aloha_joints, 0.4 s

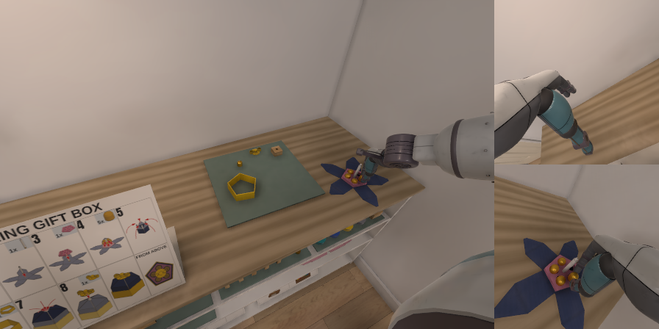R joints 40 98 -55 111 38 -49 97, 503 -687 861, -1 0 -100, 66 -75 -1, 6, tips 22 40 153, 24 78 155, 9 56 79. L joints 74 53 -23 110 56 -98 30, 714 370 1197, 0 0 -100, -100 0 0, 119, tips 22 14 152, 30 -130 154, 6 -130 154. Torso joints 493. Base. Head -24 44. Camera 182 -33 1463, 66 -29 -69, -41 -91 0
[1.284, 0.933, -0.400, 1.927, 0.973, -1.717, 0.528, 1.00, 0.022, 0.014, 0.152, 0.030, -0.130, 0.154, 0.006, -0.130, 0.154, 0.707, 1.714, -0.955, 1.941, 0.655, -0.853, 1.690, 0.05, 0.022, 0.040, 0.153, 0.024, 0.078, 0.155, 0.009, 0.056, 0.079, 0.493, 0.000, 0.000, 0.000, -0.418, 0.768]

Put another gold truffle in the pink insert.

[1.284, 0.933, -0.400, 1.927, 0.973, -1.717, 0.528, 1.00, 0.022, 0.014, 0.152, 0.030, -0.130, 0.154, 0.006, -0.130, 0.154, 0.703, 1.706, -0.960, 1.936, 0.641, -0.851, 1.700, 0.06, 0.022, 0.039, 0.153, 0.024, 0.079, 0.155, 0.009, 0.055, 0.079, 0.493, 0.000, 0.000, 0.000, -0.417, 0.767]
